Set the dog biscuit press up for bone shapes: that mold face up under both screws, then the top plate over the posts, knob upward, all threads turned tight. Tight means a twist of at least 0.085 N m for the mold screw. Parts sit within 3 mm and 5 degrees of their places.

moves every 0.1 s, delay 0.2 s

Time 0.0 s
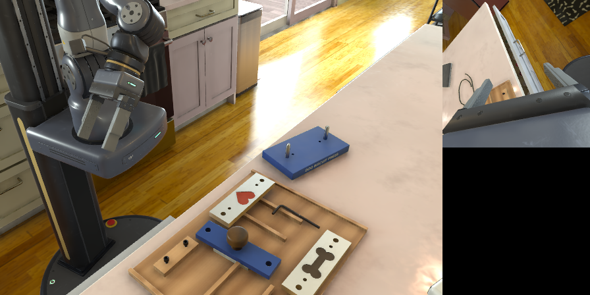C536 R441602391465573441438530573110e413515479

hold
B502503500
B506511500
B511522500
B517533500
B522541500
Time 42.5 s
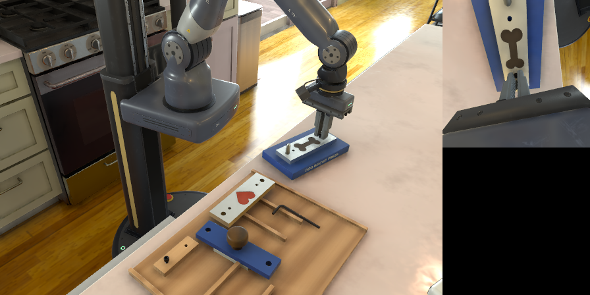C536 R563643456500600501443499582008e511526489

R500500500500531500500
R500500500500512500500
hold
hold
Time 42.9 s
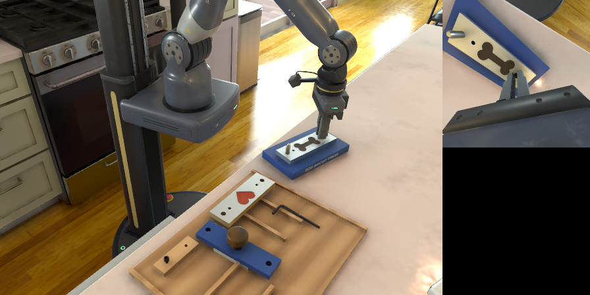C536 R563643456500600501500499600008e511526489

R500500500500476500505
R500500500500453499500
R500500500500445499500
R499500500500445499500
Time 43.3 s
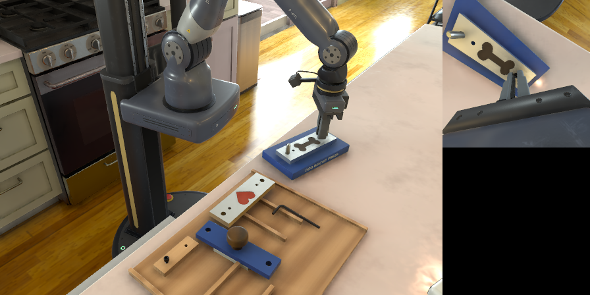C536 R563643456500600501477499597013e511526489

R499500500500445499500
R499499500500452499495
R499499500500490500500
R499499500500533501500
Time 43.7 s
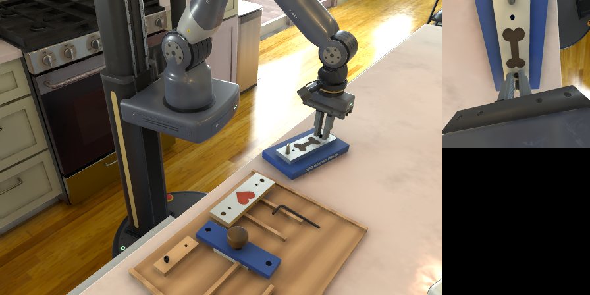C536 R563643456500600501413500550013e511526489

R500499499500551501497
R500499500499554500500
R500499500499554500500
R499500500500546500505
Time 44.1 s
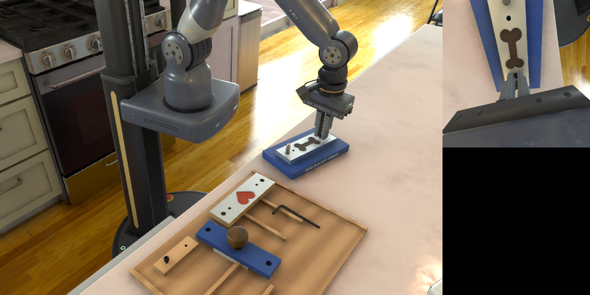C536 R563643456500600501444499583008e511526489

R499500500501510500500
R499500500500468500500
R500499500500449500500
R499499500500445499500
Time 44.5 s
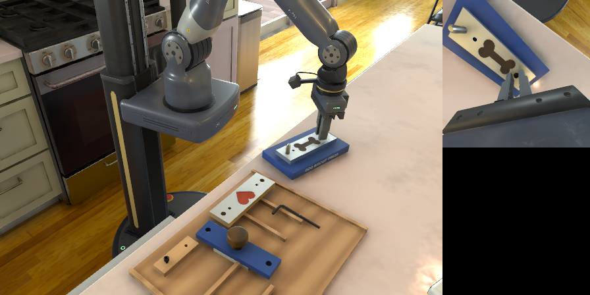C536 R563643456500600501476499597013e511526489

R499500500500445499500
R499500500500453500494
R500500500500492500500
R500499500500533500500
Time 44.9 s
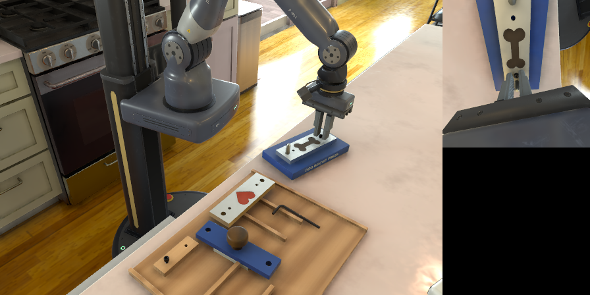C536 R563643456500600500413500549013e511526489

R500499500500552500500
R500499500500555500497
R500499500500555500500
R500499500500548501505
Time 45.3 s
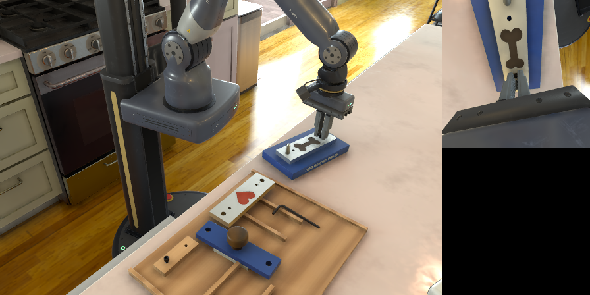C536 R563643456500600501444499583009e511526489

R500500500500509500500
R499500500500467499500
R498500500500448499500
R499499500500446500500
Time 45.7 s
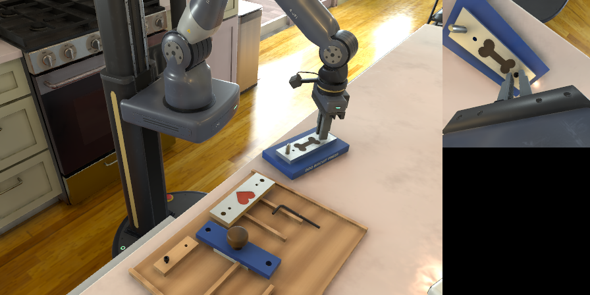C536 R563643456500600501476499597014e511526489

R499500500500446500500
R500500500500452499494
R499500500500491500500
R499499500500533500500
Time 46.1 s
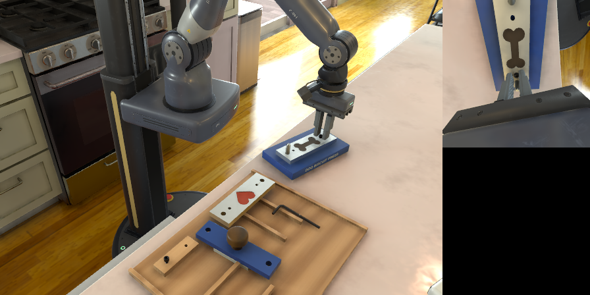C536 R563643456500600500413499549014e511526489

R499499500500551500500
R499499500500555501500
R500499500500555501500
R500499500500547500504
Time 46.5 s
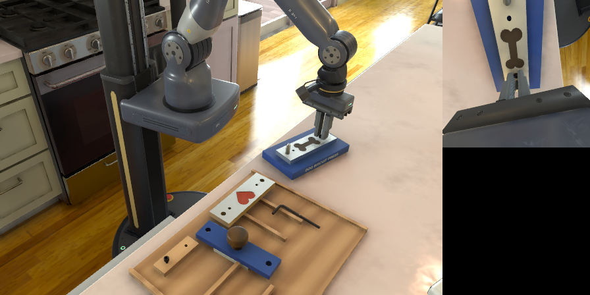C536 R563643456500600501444499583009e511526489

R500499500500509500500
R499500500500468500500
R499500500500449499500
R499500500500445499500
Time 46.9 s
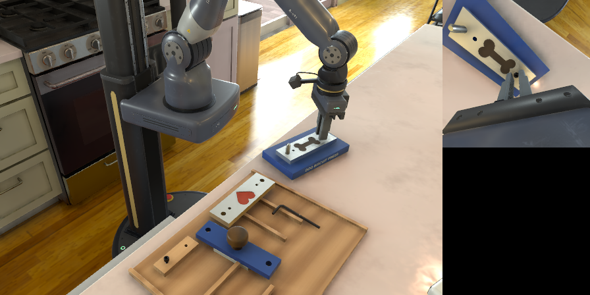C536 R563643456499600501476499597013e511526489

R499499500500446499500
R499500500500452499494
R499500500500491500500
R500499500500532501500
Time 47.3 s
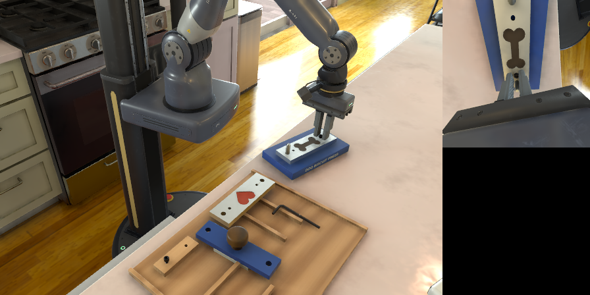C536 R563643456500600500413500550013e511526489

R500499500500552501500
R500499500500555500497
R500499500500555500500
R500499500500547500504
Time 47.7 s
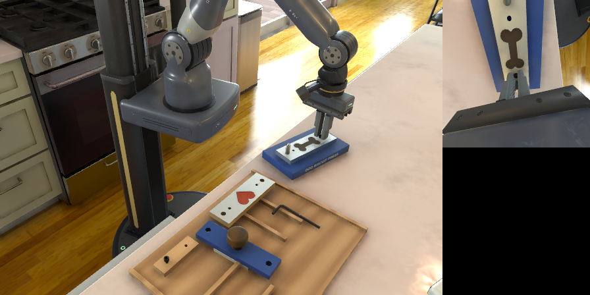C536 R563643456499600501444499583009e511526489

R500499500500508500500
R499500500500468500500
R499500500500449499500
R499500500500445499500
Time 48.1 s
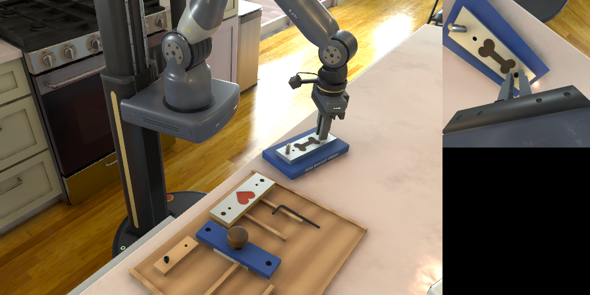C536 R563643456500600501476499597013e511526489

R499499500500445499500
R499499500500453500494
R499500500500492500500
R500500500500533500500
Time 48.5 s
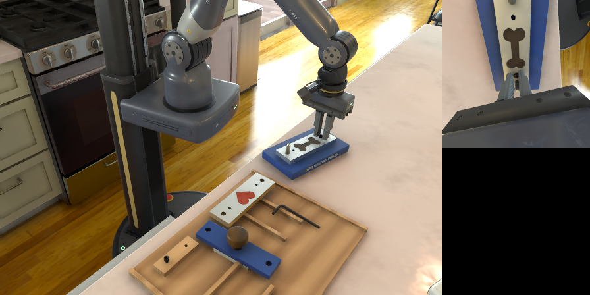C536 R563643456500600501413500549013e511526489

R500500500500551500500
R500500500500556501497
R500500500500555501500
R500500500499546500504
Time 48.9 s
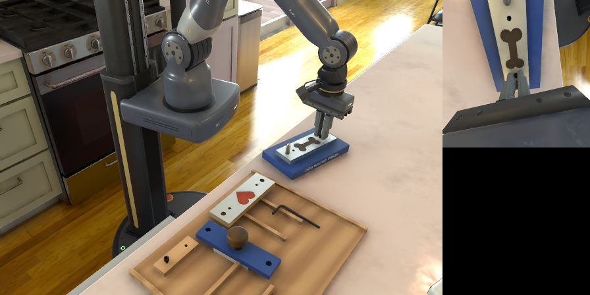C536 R563643456500600501444499583009e511526489

R500500500500508500500
R499500500500468500500
R499500500500449499500
R499499500500446499500
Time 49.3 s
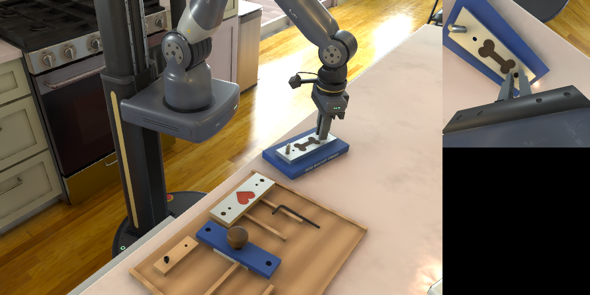C536 R563643456500600501476499597013e511526489

R499499500500445499500
R499499500500452500495
R499500500500492500500
R500500500500532500500
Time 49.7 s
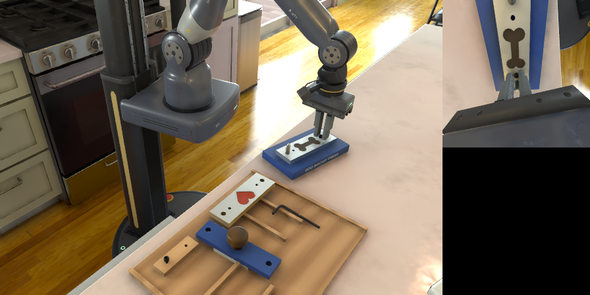C536 R563643456500600500413500550013e511526489

R500500500500551500497
R500500500500555501500
R500500500500556501500
R500500500500551500500
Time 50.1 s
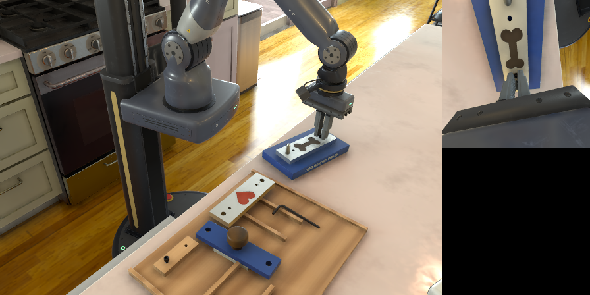C536 R563643456500600500444500583009e511526489

R500500500500532500500
R500500500500512500500
hold
hold
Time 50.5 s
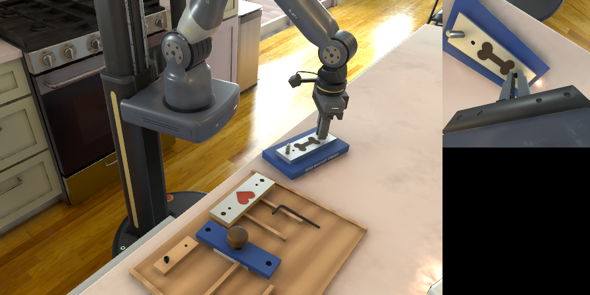C536 R563643456499600501500499600009e511526489

R500500500500477499505
R500500500500453499500
R499500500500445499500
R499499500500446499500
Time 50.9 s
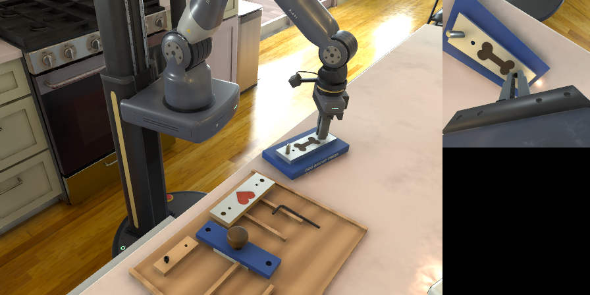C536 R563643456500600500477500597014e511526489

R499499500500446500500
R499500500500454500486
R499500500500492500500
R499499500500532500500
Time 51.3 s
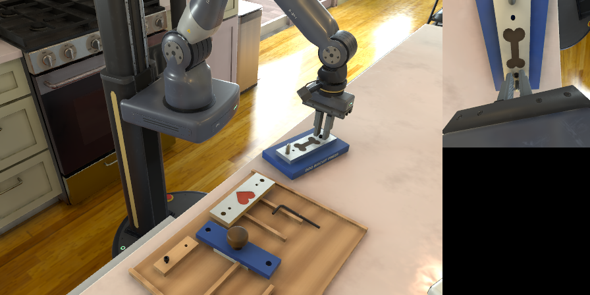C536 R563643456500600500413500550014e511526489

R500499500500551500500
R499499500500555500500
R499499500500556501500
R499499500500548501510
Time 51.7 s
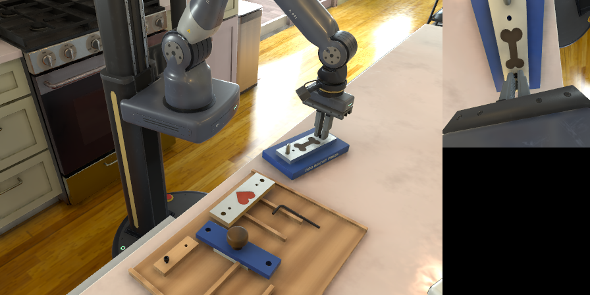C536 R563643456500600501443500582009e511526489

R499499500500509500505
R499499500500468500500
R499500500500448500500
R500500500500445499500
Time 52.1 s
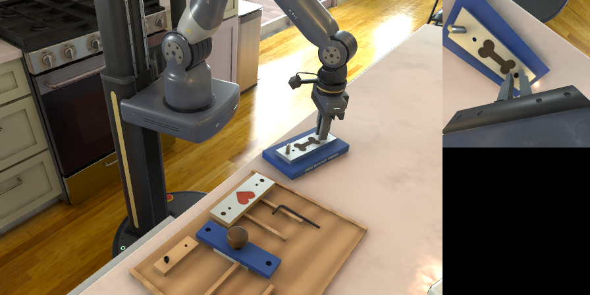C536 R563643456500600500476500597014e511526489

R500499500501445499500
R499499500500453500486
R499500500500492500500
R500500500500533500500
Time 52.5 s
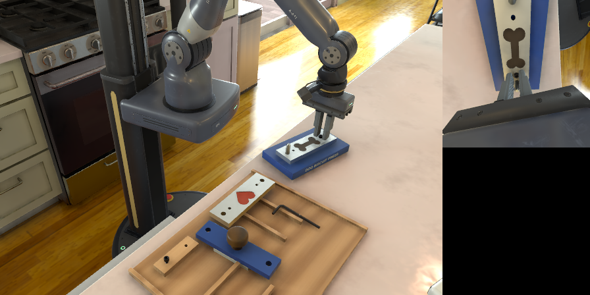C536 R563643456500600501413499550010e511526489

R500500500500551500500
R499500500500554501500
R499500500500554501500
R499500500500547501510
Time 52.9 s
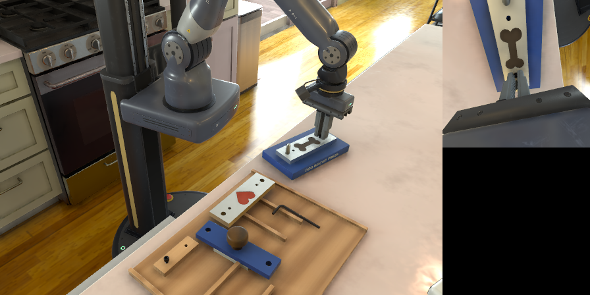C536 R563643456500600501444499583008e511526489

R499500500500508500506
R500500500500467500500
R499499500500449500500
R499499500500446499500
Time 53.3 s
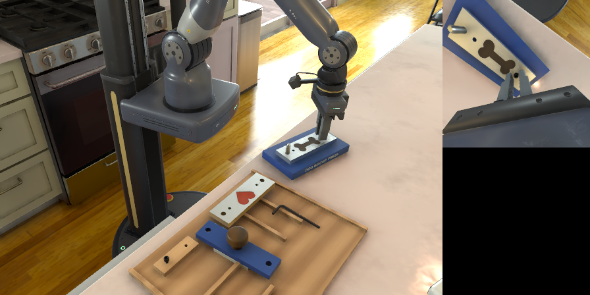C536 R563643456500600501475499597014e511526489

R499500500501445499500
R499500500500453500486
R500499500500491500500
R500499500500533500500
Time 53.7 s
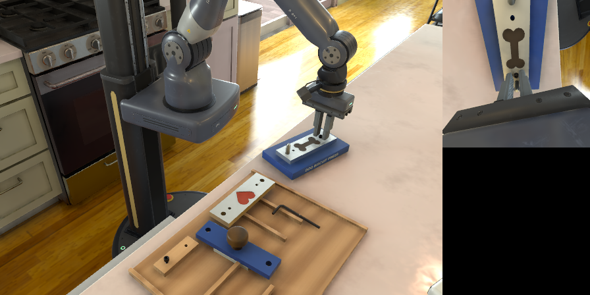C536 R563643456500600501413499550010e511526489

R500499500500552500500
R500499500500554500500
R500499500500555501500
R500499500500547501510
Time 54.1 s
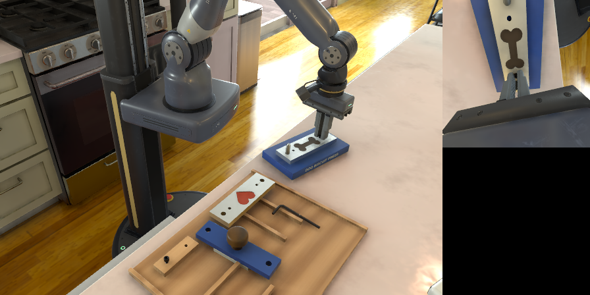C536 R563643456500600501444499583008e511526489

R500499500500510500506
R499500500500468499500
R499500500500449499500
R499500500500445499500
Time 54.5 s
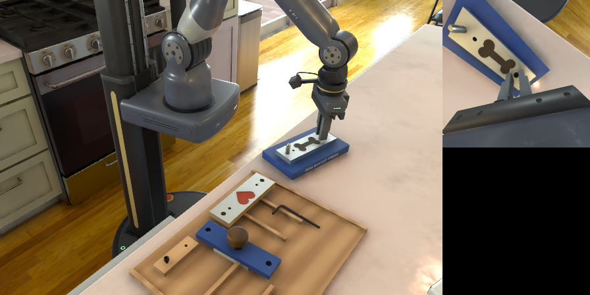C536 R563643456500600501476499597014e511526489

R499500500500445499500
R499500500500453500486
R499499500500492500500
R500499500500532500500
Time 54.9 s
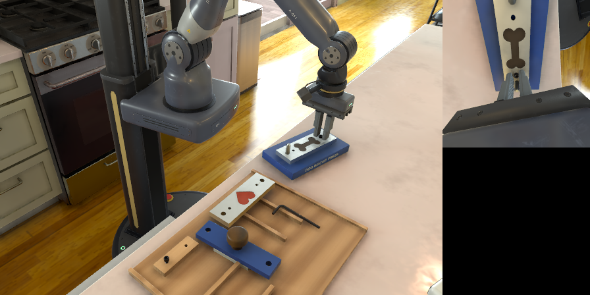C536 R563643456500600501413500550010e511526489

R500499500500551500500
R500499500500554501500
R500499500500555501500
R500499500500548500510
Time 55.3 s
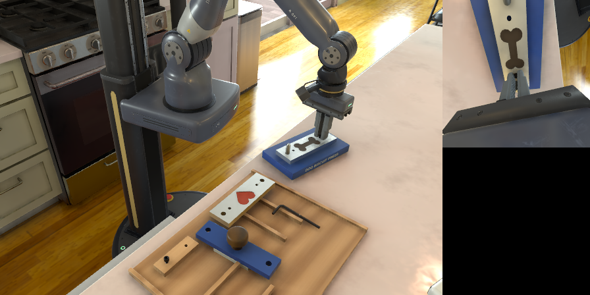C536 R563643456500600501444499583008e511526489

R500499500500508500506
R499500500500467500500
R499500500500449499500
R499500500500445499500
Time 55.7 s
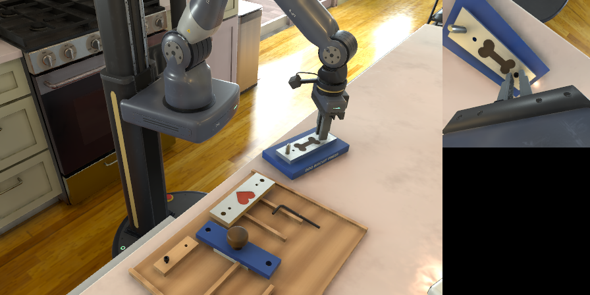C536 R563643456500600501476499597014e512526489

R499500500500445499500
R499500500500453500486
R499499500500492500500
R500499500500532500500
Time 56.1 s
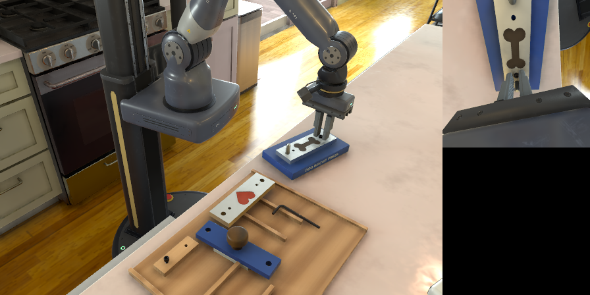C536 R563643456500600500413500549010e511526489

R500499500500551500500
R500499500500555501500
R499499500500555501500
R499499500500547500510
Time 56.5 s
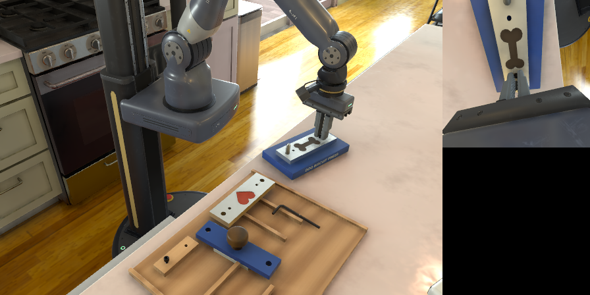C536 R563643456500600501444499583009e512527489

R499499500500509500505
R499499500500467500500
R500499500500449499500
R499500500500446499500
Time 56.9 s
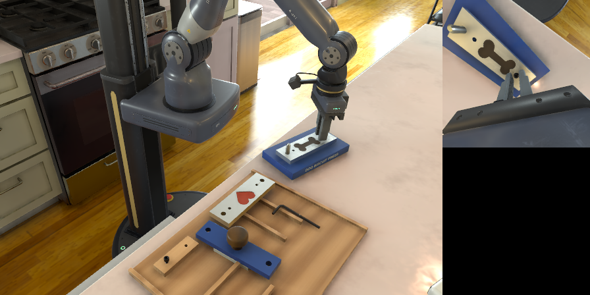C536 R563643456500600501476499597014e511526489

R499500500500445499500
R499500500500453500486
R499499500500490500500
R500499500500532500500
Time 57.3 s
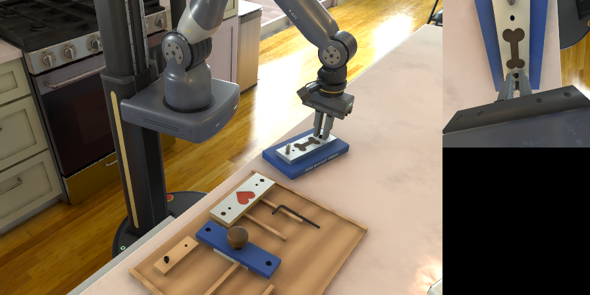C536 R563643456500600501413500550010e511526489

R500499500500552500500
R500499500500555501500
R499499500500555501500
R499499500500551500500
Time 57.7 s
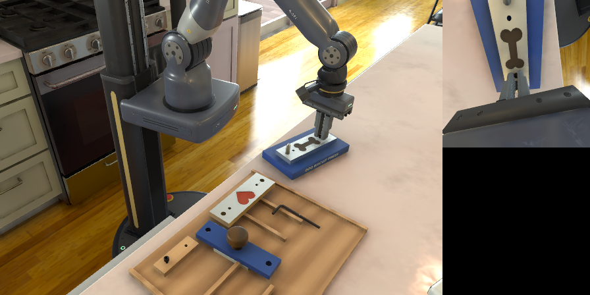C536 R563643456500600501444499583009e511526489

R499499500500533500500
hold
hold
hold
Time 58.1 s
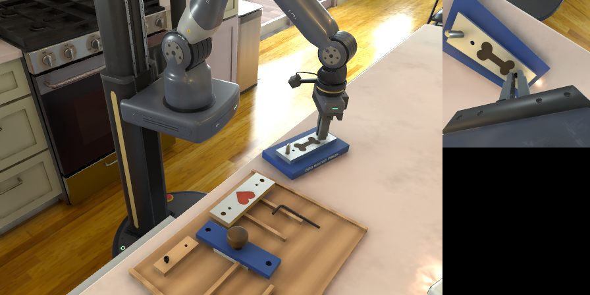C536 R563643456500600501500499600009e511526489

R500499500500477500510
R500499500500454500505
R499499500500446499500
R499500500500446499500
